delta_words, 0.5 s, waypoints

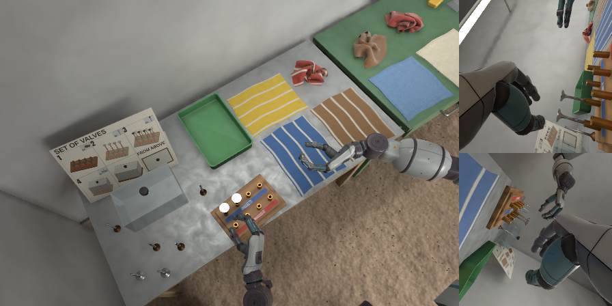R 234 1093 502, -90 1 44, -44 0 -90, 41, tips 21 27 153, 30 88 155, 6 89 154. L -45 1085 218, -61 33 72, -47 58 -67, 34, tips 22 -31 153, 30 -85 155, 6 -85 154. Base. Camera 1268, -6 91 42, 100 6 0

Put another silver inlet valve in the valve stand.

R right 0 open 1t500500500 L left 91 up 9 near 81 tipaway 7 ccw 5 tipright 32 open 1t500500500i500500500m500500500
